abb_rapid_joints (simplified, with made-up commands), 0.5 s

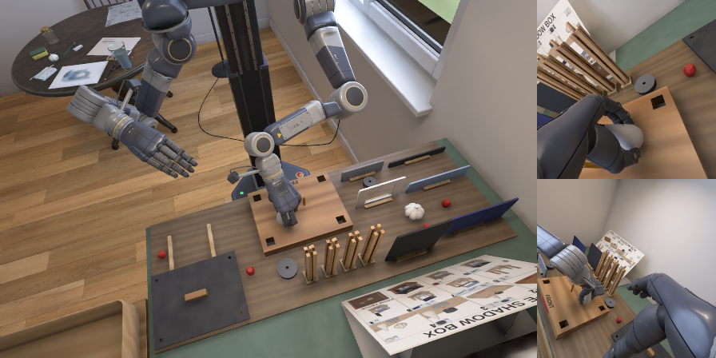R joints 77 47 -42 110 91 -94 -17, 410 -275 1156, 13 39 -91, 78 53 34, 96, tips 15 -12 123, 21 106 124, 4 106 125, -13 107 122, -28 104 102. L joints -2 54 -77 73 14 -88 86, 523 -57 919, 1 0 -100, -97 -25 -1, 32, tips 15 -22 124, 24 -69 125, 6 -69 125, -10 -42 56, -22 -42 51. Torso joints 666. Base. Camera 953 -127 1708, -59 7 -80, 27 95 -12
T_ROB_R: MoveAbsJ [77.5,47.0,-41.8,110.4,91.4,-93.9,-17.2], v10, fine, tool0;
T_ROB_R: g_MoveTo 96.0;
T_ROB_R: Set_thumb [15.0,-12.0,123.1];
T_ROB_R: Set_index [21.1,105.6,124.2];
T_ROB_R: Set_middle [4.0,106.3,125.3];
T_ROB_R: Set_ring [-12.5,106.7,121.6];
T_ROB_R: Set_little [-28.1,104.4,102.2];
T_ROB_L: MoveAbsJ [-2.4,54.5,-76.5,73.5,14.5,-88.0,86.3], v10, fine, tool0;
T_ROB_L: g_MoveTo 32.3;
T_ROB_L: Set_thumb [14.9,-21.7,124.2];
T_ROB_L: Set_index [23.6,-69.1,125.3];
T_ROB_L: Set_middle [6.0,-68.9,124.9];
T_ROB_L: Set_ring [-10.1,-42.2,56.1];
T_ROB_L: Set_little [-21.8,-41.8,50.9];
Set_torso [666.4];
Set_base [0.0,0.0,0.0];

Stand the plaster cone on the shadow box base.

T_ROB_R: MoveAbsJ [77.4,47.0,-41.8,110.4,91.4,-93.8,-17.3], v10, fine, tool0;
T_ROB_L: MoveAbsJ [-2.6,53.6,-76.8,72.3,13.8,-86.7,86.6], v20, fine, tool0;
T_ROB_L: g_MoveTo 17.7;
T_ROB_L: Set_thumb [17.1,-41.2,119.6];
T_ROB_L: Set_index [22.7,-58.7,123.1];
T_ROB_L: Set_middle [6.4,-59.6,122.0];
T_ROB_L: Set_ring [-10.6,-41.8,56.8];
T_ROB_L: Set_little [-21.5,-41.8,50.8];
Set_base [-0.2,-0.2,0.0];
